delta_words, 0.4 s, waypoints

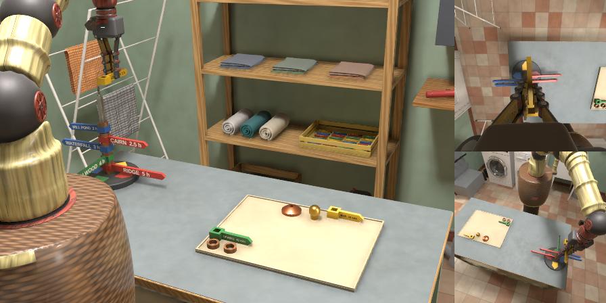R -386 439 1715, 0 100 0, 91 0 -41, 9. Base. Camera 1619, -2 39 92, 100 4 0

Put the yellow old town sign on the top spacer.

R left 26 down 28 away 13 tipaway 0 close 9 B500500500
